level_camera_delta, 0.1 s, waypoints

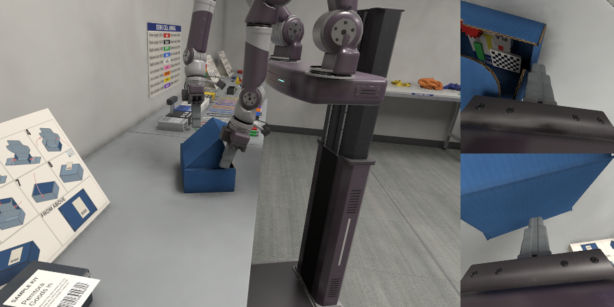R -95 293 1017, 8 94 -34, 17 -35 -92, 0. L 8 374 886, -29 95 8, 19 14 -97, 0. Base. Camera 478, 2 36 93, 100 -6 0

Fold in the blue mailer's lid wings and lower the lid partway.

R520526500499500501500 L505490495500500500500 B500500500
